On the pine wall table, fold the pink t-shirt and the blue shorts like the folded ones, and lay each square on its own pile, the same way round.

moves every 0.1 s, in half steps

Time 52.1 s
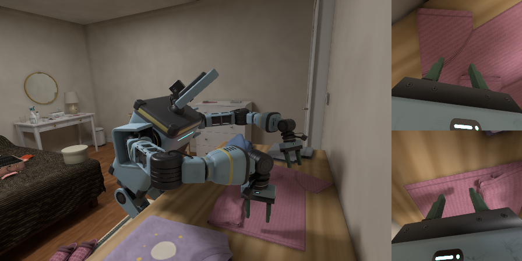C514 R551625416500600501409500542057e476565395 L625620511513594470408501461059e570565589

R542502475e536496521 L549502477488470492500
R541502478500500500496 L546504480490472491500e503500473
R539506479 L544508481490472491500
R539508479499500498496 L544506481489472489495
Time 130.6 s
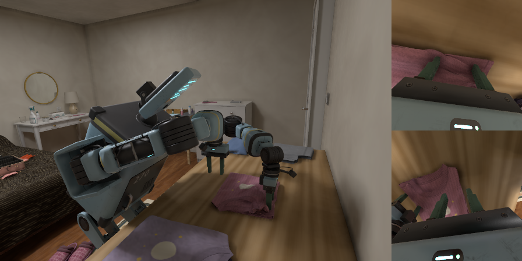C514 R516602466500600500411500546045e485540396 L572636453497600492457492410080e546565528

R502500499501532502500 L496508491500500500510
R500500500501532502500 L494506490500500500500
R500500500500530500500 L495508491500500500510
R500502500500526500500 L493506488
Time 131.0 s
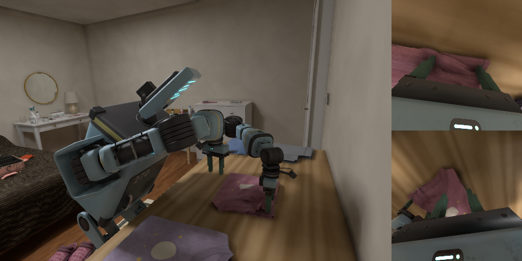C514 R516602466500600500425500566045e485538396 L571636451497600494457493410099e546565525

R502502499500522500500 L494508490500500500511
R503500501500518500500 L493508488
R501500502500516500500 L496506491
R500500500 L497506493
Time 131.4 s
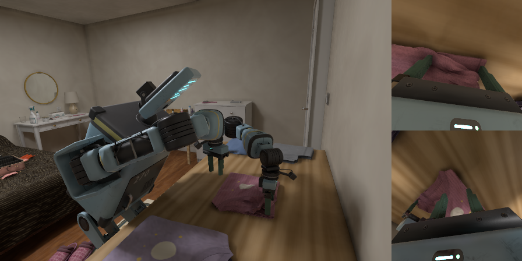C514 R516602467500600500435500576045e485537396 L570636449498600495457495410110e546565523

hold
R502500499500500500500 L497506497
hold
hold
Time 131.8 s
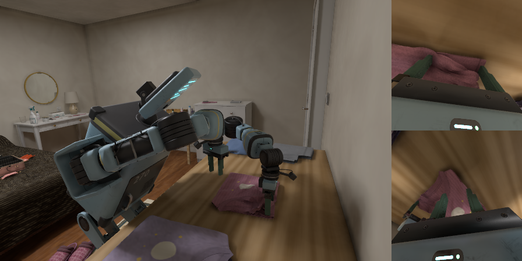C514 R516602467500600500436500577045e484537396 L570636449498600495457495410110e546565523

R500500500500504500500 L499500496503500501500e498492494
R500500500500506500500 L500492494506500498497e498484484
R499500498500508500500 L502484493506502498500
R499500498500510500500 L502476495504504499497
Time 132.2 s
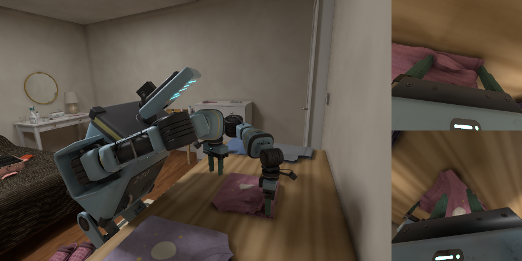C514 R516602466500600500439500579045e484537396 L570635448499600499457499410107e546563520

R499500498500510500500 L503466492502510499500
R499500496500512500500 L505458490502516499497
R499500496500514500500 L505454490500518500500
R498500494500514500500 L503456490500520500496
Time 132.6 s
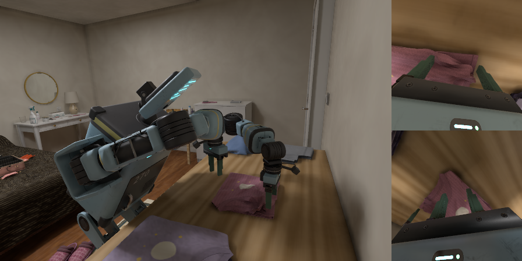C514 R516602466500600500447500585045e484536396 L571626446500600500448500415101e545559518

R499502496500512500500 L499464492500524500500
R499502496500512500500 L497470493500530500495
R499500496501512502500 L498474494500534500500
R499500496501512502500 L498474494500538500496e500486494
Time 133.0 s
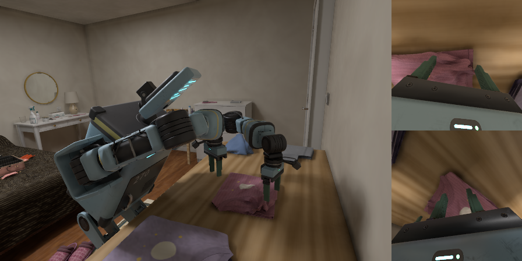C514 R516602465500600500455500589045e484536395 L571619444500600500431500428092e545557517

R499500498500512500500 L498476494500538500500e497484493
R497502499500512500500 L498478494500538500496
R497502499500510500500 L499478496502538499500
R499500498500510500500 L499476496500538500496
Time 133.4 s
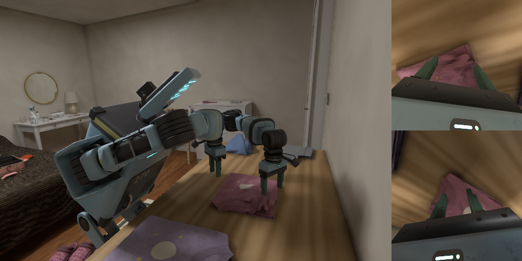C514 R515602465500600500463500593045e483535395 L570614443500600500413500451084e544554516

R499500496500512500500 L499480496500538500500
R499502496500512500500 L499482496500536500496
R499502498500512500500 L498482494500536500500
R499502498500512500500 L498482494500538500496
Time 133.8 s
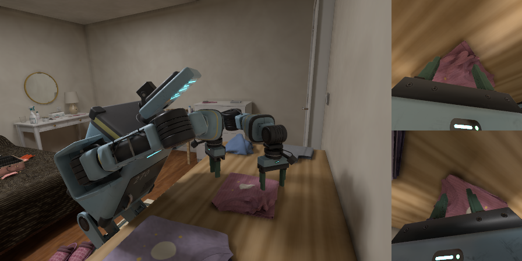C514 R515603464500600500471500596045e483535395 L570610442500600500403500477076e544554516

R499502498500512500500 L499484496502538499500e497488493
R499502498500512500500 L499486496502538499496
R499502498500512500500 L498486494500538500500
R499502498500512500500 L497490497501538502496
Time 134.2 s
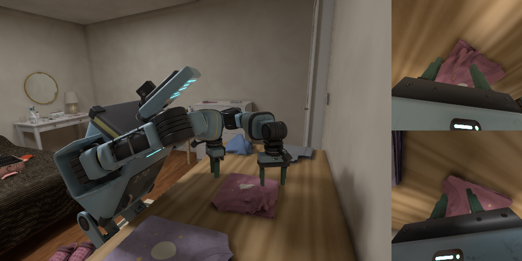C514 R515603463500600500480500598045e483534395 L569607441500600500400500506068e544552515

R499500498500512500500 L499492496500538500500
R499500498500512500500 L499494496500538500496
R499502498500512500500 L499496496500538500500
R499502498500512500500 L499498496500538500500
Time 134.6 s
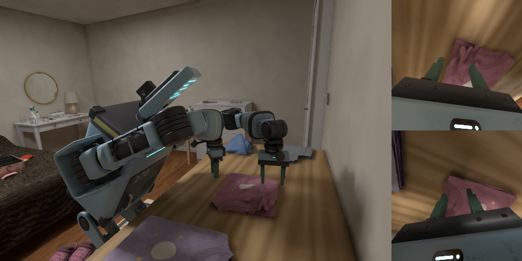C514 R515603463500600500489500599045e482533394 L569605441500600500406500534060e544553514

R499502498500512500500 L499498496500538500500e499496496
R499500498500512500500e495490504 L499498496500536500497
R497500499500512500500 L497498497500536500500
R500500500500512500500 L499500496500538500500
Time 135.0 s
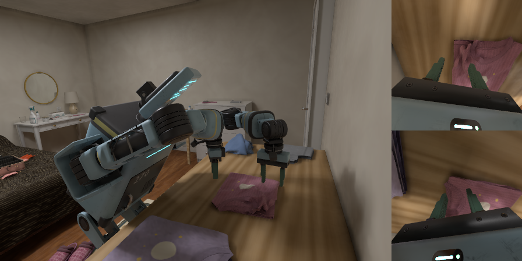C514 R515603463500600500498500600045e481531395 L569605440500600500419500559057e544552513

R500502500500512500500 L499502498502538499500
R499502498500512500500 L499500496500538500497
R499502498500512500500 L497500497500538500500
R499500498500514500500 L499502496500538500500
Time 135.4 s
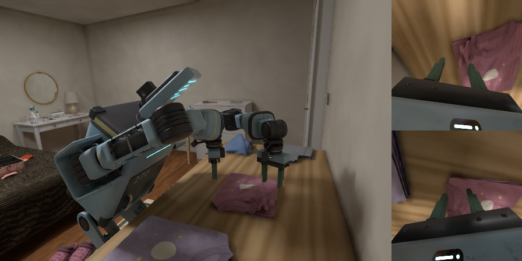C514 R515604463500600500507500600045e481531395 L568605439500600500439500579054e544553513

R500500500500514500500 L499500496500538500500
R500502500500512500500 L499500496500536500500e499494496
R500502500500512500500 L499500496500536500500
R499500498500512500500 L499498498500538500496
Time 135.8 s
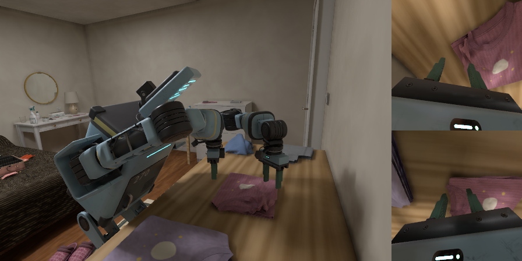C514 R515604462500600500517500599045e481530395 L568605438500600500463500593054e544553512

R499500498500512500500 L499500498502538499500
R499500498500512500500 L499500498500538500497
R500502500500512500500 L499500496500538500500
R500502500500512500500 L499500498500538500500
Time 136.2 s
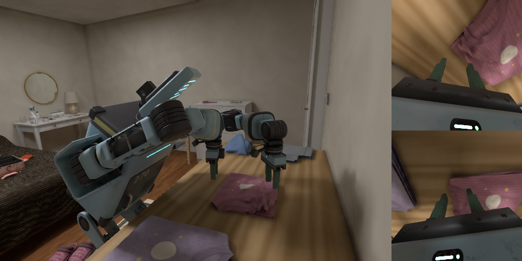C514 R514604462500600500526500597045e481529395 L568605438500600500492500600049e544554512

R500502500500514500500 L499500496500538500500
R499500498500514500500 L499502498500536500497
R499500498500512500500 L499500498500536500500e499498498
R500502500500512500500 L499500498500538500500
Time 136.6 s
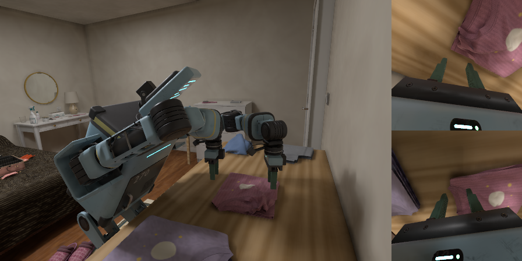C514 R514604462500600500535500594045e480529396 L568605438500600500520500598046e544555511

R500502500500512500500 L499500496500538500500
R500500500500512500500 L497502499502536499500
L499500498500522500500
hold
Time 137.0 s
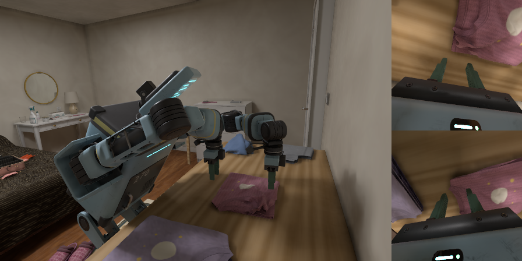C514 R514604462500600500542500591045e480528396 L567605437500600500543500591046e544555511

L500500500500500500500
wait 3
L499498498
R498500501
hold
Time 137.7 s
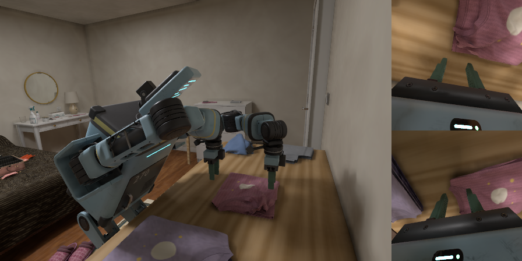C514 R514605462500600500542500591045e480528396 L567605437500600500543500590046e544555510

hold
hold
B500501500
B500504500
B500508500
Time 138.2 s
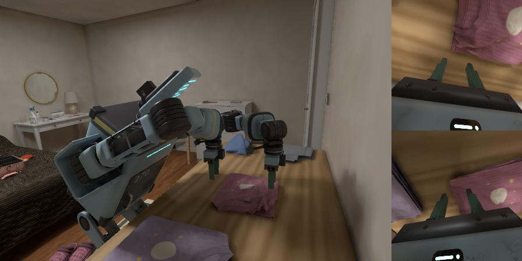C514 R514604463500600500542500591045e480528396 L568605438500600500543500591046e544555511

B500513500
B500518500
B500522500
B499526500
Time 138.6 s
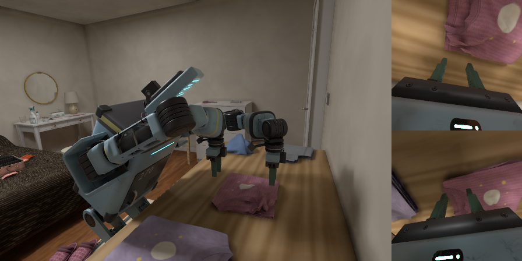C514 R518604470500600500542500591045e483528403 L571605445500600500543500591046e547555517

B499529500
B499532500
B500534500
B500536500
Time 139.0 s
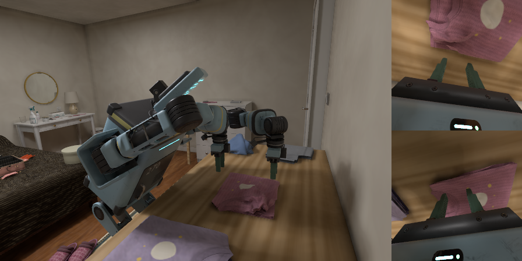C514 R524604483500600500542500591045e489528415 L577605458500600500543500591046e552555530

B500537500
B499537500
B499537500
B499537500
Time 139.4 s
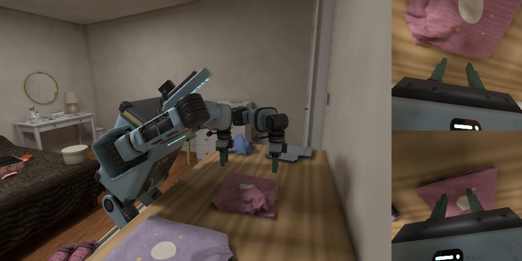C514 R530604498500600500542500591045e495528430 L584605473500600500543500591046e559555544

B500537500
B500535500
B500532500
R499500498 B499529500
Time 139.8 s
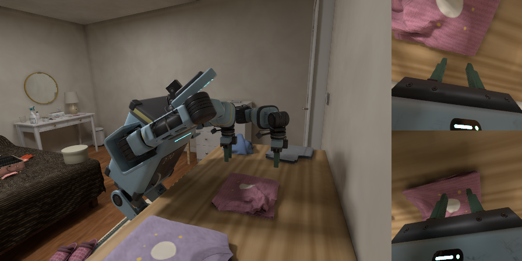C514 R537605511500600500542500591045e502528444 L590605486500600500542500591046e565555558

B499526500
B500523500
B500519500
B500515500
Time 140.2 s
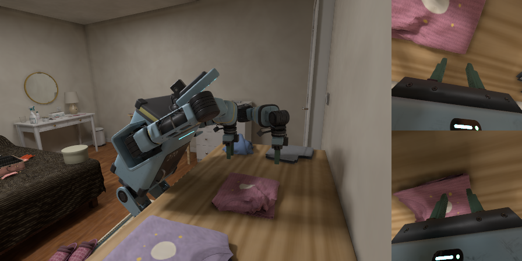C514 R541605520500600500542500591045e506528453 L594605495500600500542500591046e570555567

B500510500
B500506500
hold
hold
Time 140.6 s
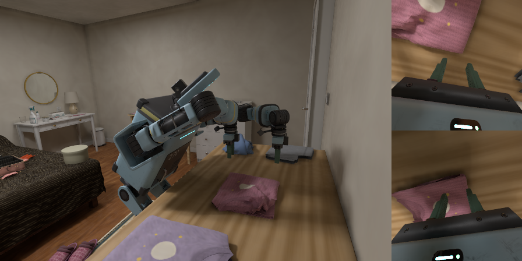C514 R542605522500600500542500591045e507528456 L595605497500600500543500591046e571555570

hold
R500514500 L497514499
R503530501 L496530500
R504544500 L496542500
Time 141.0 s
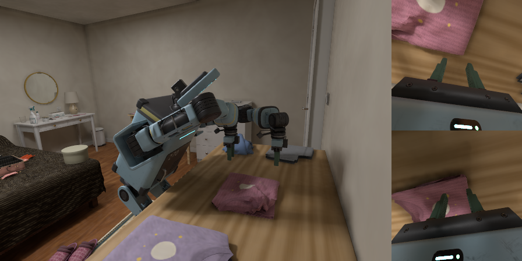C514 R542609522500600500542500591045e508529456 L594609496500600500543500590046e571557570

R504548500 L496546500
R502552499 L495552498
R502554499 L495554498
R504556500 L495556498
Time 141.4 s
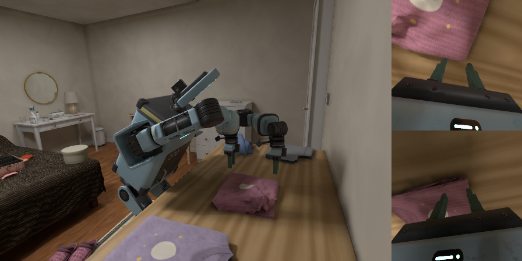C514 R543620522500600500542500591045e511535457 L593620496500600500542500591046e572563571

R504554500 L496554500e501520497
R502548499 L500550500
R500544500 L500546500
R498538501e511532500 L500542500
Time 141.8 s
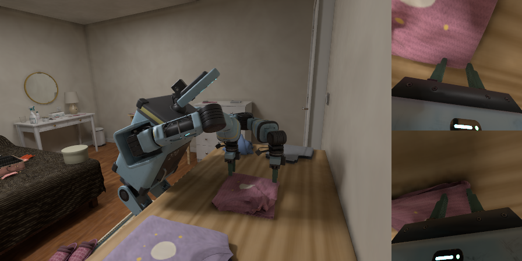C514 R543631522500600500542500591045e514540459 L592631496500600500542500591046e572567570

R500534500e510536492 L500536500
R500528500e508532493 L500530500
R500524500e506522498 L500524500500502500497
R500518500e503510501 L500520500
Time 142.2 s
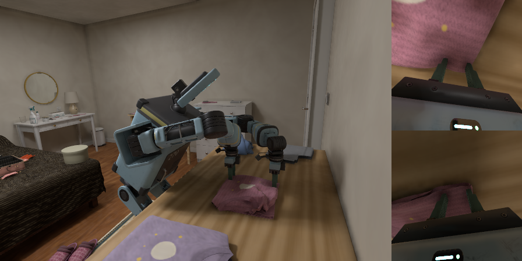C514 R543636522501600500542500591045e516547458 L592636496500600500543500590043e572571570

R500514500e502504506 L500516500500500500500
R500510500501500502500
R500510500
hold
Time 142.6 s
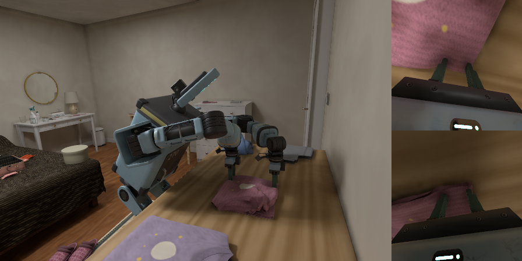C514 R543636522500600500543500590044e516547458 L592637496500600500543500590043e572571570

L500512500
R500510500500500500493 L500512500501500502495
R499508498 L499510498
R497506497501500502493 L497506497500500500493
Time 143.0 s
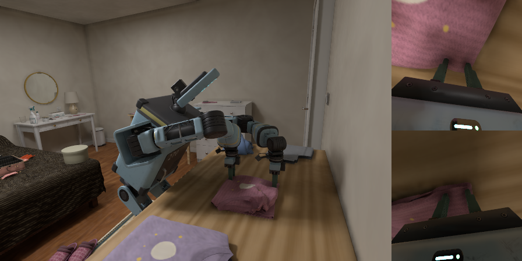C514 R543636522501600500543500590033e516547458 L592637496500600500543500591033e572572569

R496506495 L497506497
R498506494500500500494 L499506496500500500494
R497506493 L498506494
R497506493501500502493 L496506495501500502493
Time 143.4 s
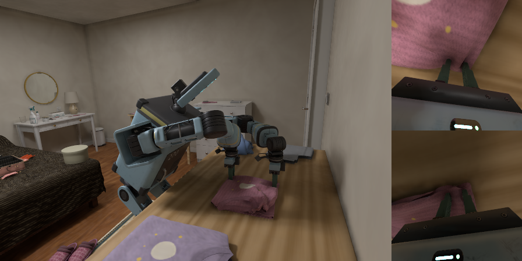C514 R543636521501600500543500590022e515547457 L592637495500600500542500591022e572571569

R497506493 L495508493
R498506494498500501494 L497508493500500500494
R495508493 L498506494
R495508493500500500494 L498506494500500500494
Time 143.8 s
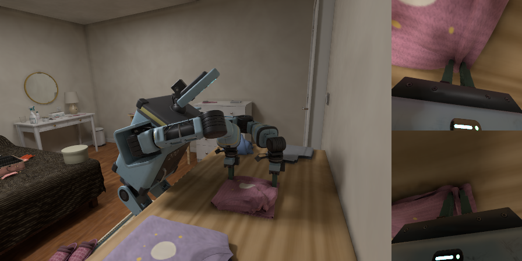C514 R542636520501600500543500590012e515546456 L591637494500600500542500591012e571572568

R496506491501500502500 L498506494
R496506491499500503495 L498506494501500502496
R497508493 L496506495
R497508493 L495506493
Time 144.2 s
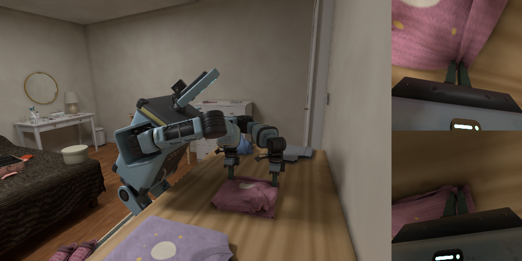C514 R542636519500600500543500590006e515546455 L591637493500600500542500591006e571572567

R496506491 L497506493
R496506491 L497506493
R497508493500500500490
hold
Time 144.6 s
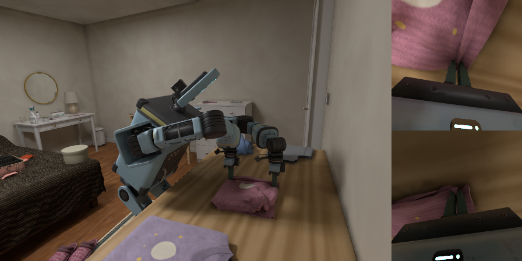C514 R541636518501600500543499590004e515546454 L591637492500600500542500591006e571572566

R499506496
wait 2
R499500496497500503500 L499500498498500501500
R499492496495500504500 L499492496496500501500
R499486496495500504500 L499484496494500502500
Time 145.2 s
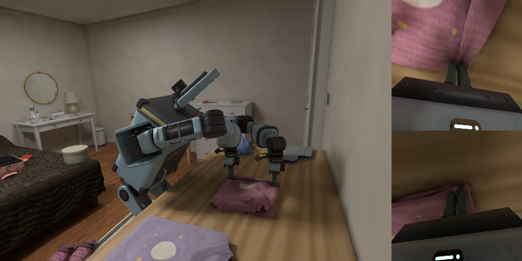C514 R541635518499600498543502590004e514546455 L590636492499600499542502591006e571572567

R499480496494500502500 L499480496493500503500
R497476497493500503500 L499476496493500503500
R497474497493500503500 L499472496493500503495
R498472494493500503500 L498470494493500503500e503482507
